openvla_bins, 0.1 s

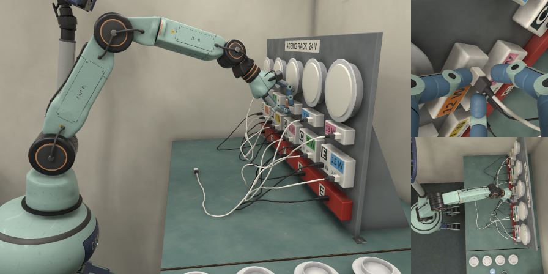R 265 -99 1028, 75 62 24, -66 73 17, 24, tips 0 -17 144, 19 10 146, -19 10 146. Base. Camera 1252, -4 -96 -29

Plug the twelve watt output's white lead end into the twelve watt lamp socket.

127 128 128 128 128 128 57 128 126 129 128 128 128 128 128 128 128 128 128
